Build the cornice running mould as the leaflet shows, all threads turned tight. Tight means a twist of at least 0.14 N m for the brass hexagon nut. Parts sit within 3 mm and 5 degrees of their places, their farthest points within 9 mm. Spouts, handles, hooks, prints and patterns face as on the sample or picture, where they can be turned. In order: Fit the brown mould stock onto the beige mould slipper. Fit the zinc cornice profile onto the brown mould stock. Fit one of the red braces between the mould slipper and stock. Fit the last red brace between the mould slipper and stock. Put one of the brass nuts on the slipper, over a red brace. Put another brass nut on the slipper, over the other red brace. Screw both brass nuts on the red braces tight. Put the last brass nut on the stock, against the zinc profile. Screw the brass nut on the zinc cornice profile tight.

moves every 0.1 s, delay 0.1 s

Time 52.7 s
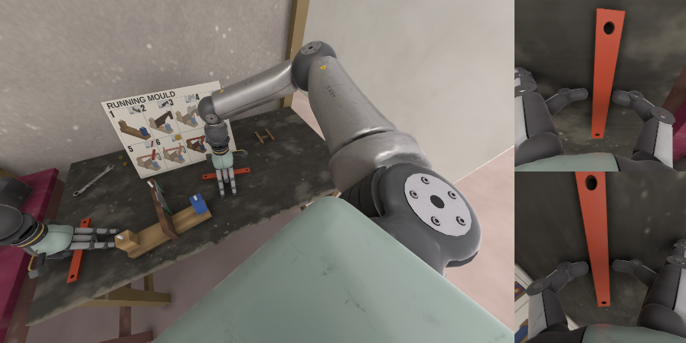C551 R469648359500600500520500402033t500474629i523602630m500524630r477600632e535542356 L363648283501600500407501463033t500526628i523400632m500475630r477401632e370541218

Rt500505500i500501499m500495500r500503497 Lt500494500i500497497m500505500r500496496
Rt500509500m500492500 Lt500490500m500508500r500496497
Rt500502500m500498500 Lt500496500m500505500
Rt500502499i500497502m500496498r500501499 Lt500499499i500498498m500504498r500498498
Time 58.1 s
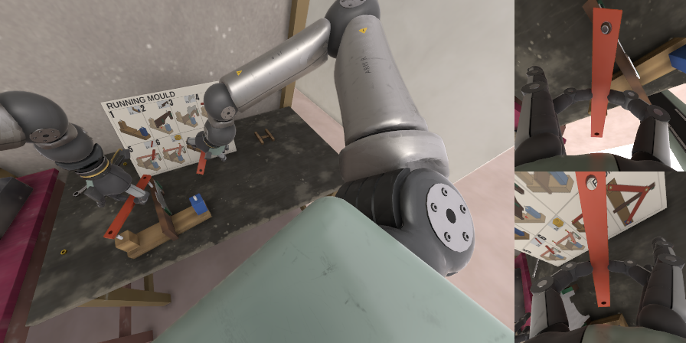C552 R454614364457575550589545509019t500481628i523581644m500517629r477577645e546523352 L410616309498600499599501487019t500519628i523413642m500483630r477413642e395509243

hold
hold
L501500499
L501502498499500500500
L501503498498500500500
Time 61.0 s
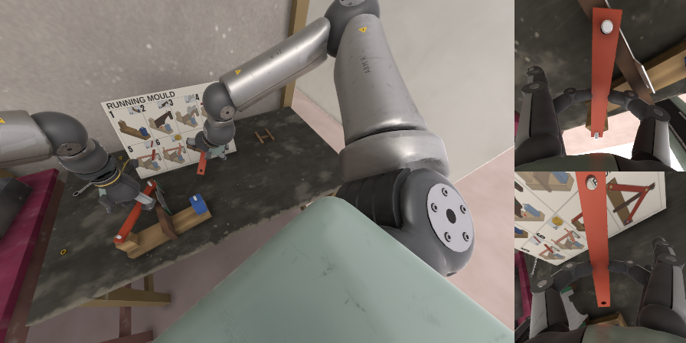C552 R454614363458577549590542510019t500481628i523581644m500517629r477577645e545522352 L410626309498600497599501487019t500519628i523414642m500482630r477414642e394515247

R502498490500493492500 L500498498i500499499r500499499
R501496487499492491500 L500496498t500501499m500499499
R501496484499491490500 L500493499t500501499
R500496481499489489500 L500488499t500505500i500498499m500495500r500498499
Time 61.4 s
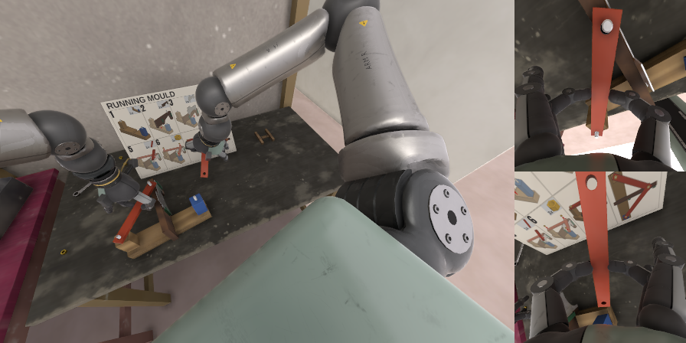C552 R455613358464583543593530522019t500481628i523581644m500517629r477577645e542518350 L410624309498600497599501487023t500521628i523414641m500480630r477413641e394515247

R500496479499488488500 L500484499t500507500i500492495m500494500r500492495
R498495478498487488500 L500480498t500505501i500488492m500495501r500488492
R496495477498486488500 L499478498i500489491r500489491
R494495476497485488500 L495479498503498501500i500492493r500492493
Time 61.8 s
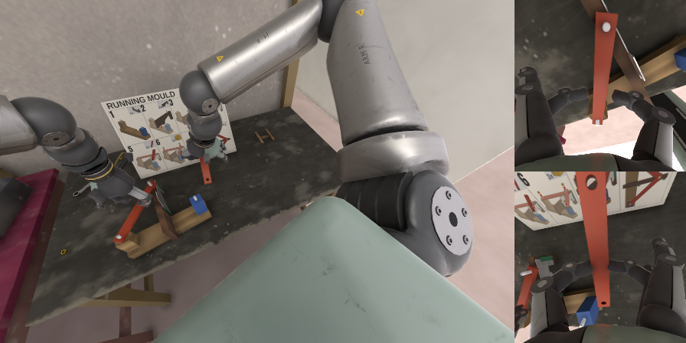C552 R454611349471589534591514540019t500481628i523581644m500517629r477577645e536514348 L410617309498600497599501487033t500526629i523405635m500475631r477404635e395510244

R493495477497485488500 L488482499507495501500i500493494r500493494
R491495477497485488500e477490490 L476490498510492501500i500493494r500493494
R489496477497485489500e476491490 L465498499512491502500i500493494
R488497477496485490500e477494491 L456505500514489502500i500496496r500497497
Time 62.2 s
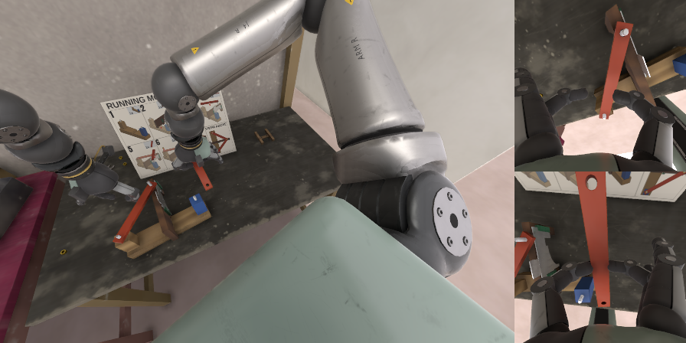C551 R450610339480595525581501559019t500481628i523581644m500517629r477577645e527509344 L400612310496599510600505498034t500527629i523399631m500475631r477398630e389509234

R487497478496484490500 L452510503515487502500i500498498e473520471
R485498480495483491500 L450514505515486502500e472529472
R484498481495484491500 L450514507515486502500
R484500482495484492500 L452514510516485503500
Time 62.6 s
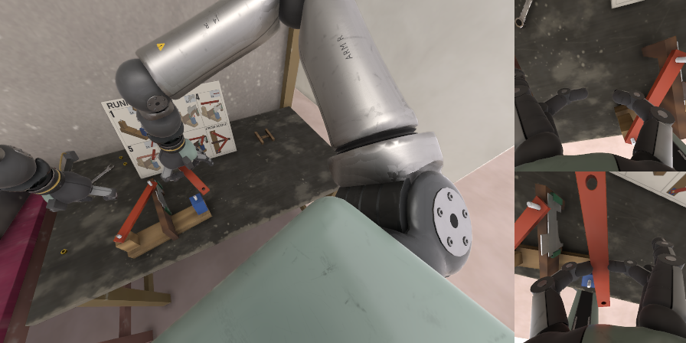C551 R444609330489598514564496577019t500481628i523581644m500517629r477577645e517508340 L379618313489595530598505519034t500527629i523397629m500475631r477397629e378519222

R484501484495485493500 L455514512516485503500e482533483
R486502487495486494500 L459512516516484502500e485534488
R487504489496487495500 L462510519516484502500
R489507492496488496500 L471506521515485503500
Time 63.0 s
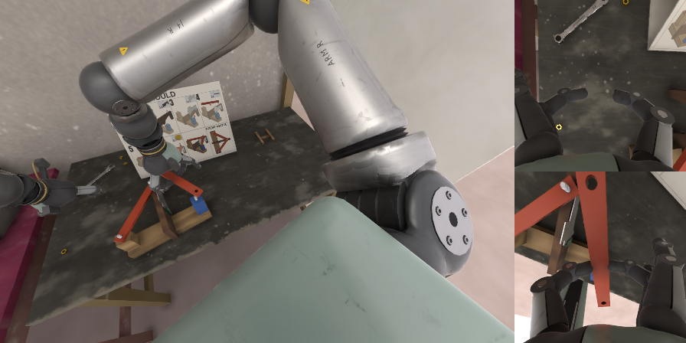C551 R438610325496600507547496588019t500481628i523580644m500517629r477577645e510509337 L362623319479587546592501540034t500527629i523397629m500475631r477397629e373529217

R491508494496490497500 L481502520513486503500
R495509496497492497500 L491498517511488503500
R497510498498493498500 L498497513508491503500
R499506499 L501497506505495502500
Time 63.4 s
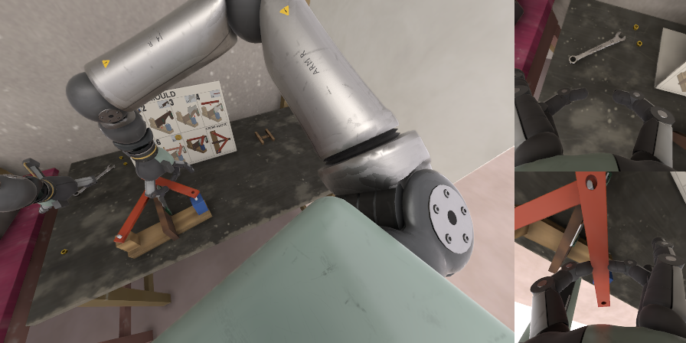C551 R434615322501600501533499595019t500481628i523580644m500517629r477577645e502512334 L354624327465576555582496557034t500527629i523397629m500475631r477397629e372536219

hold
R502499499
R502499499500500500500 L501499500
hold
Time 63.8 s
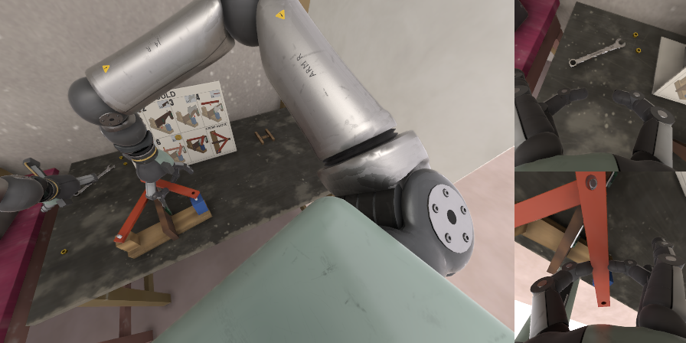C551 R434616322501600501532499595019t500481628i523580644m500517629r477577645e501512334 L354623328464575556581495559034t500527629i523397629m500475631r477397629e372536219

hold
R501501500
R500502500
R500503500
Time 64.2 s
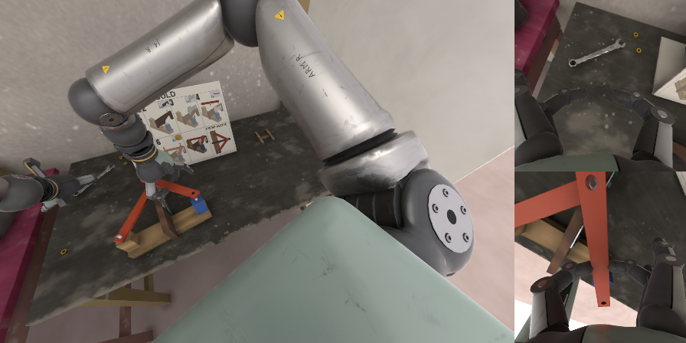C551 R434616322501600501532499595019t500481628i523581644m500517629r477577645e501512334 L354624328464575556581496558034t500527629i523397629m500475631r477397629e372536219

R500503500
R500503500499500501500
R500503500
R501504501
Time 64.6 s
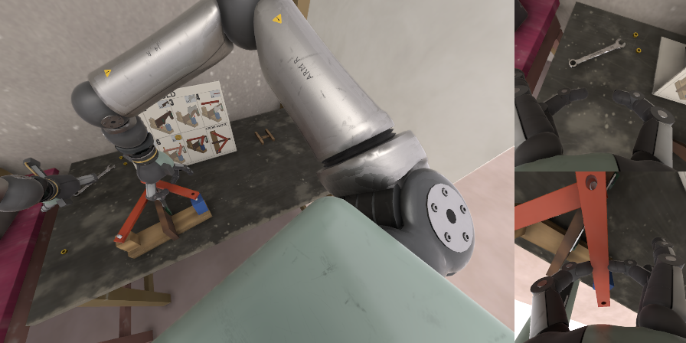C551 R433618322501600500532500595019t500481628i523581644m500517629r477577645e501513334 L354624328464575556581496558034t500527629i523397629m500475631r477397629e372536219

R502504500
R502504500
R501505500
R501505500
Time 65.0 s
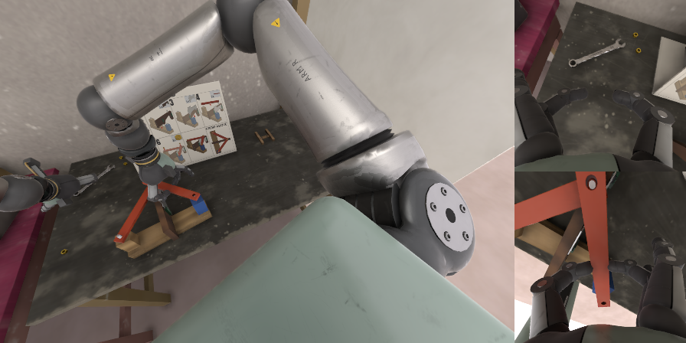C551 R433620323501600500532500595019t500481628i523581644m500517629r477577645e500515335 L354624328464575556581496558034t500527629i523397629m500475631r477397629e372536219

R501504499
R501504499
R501505500
R501505500
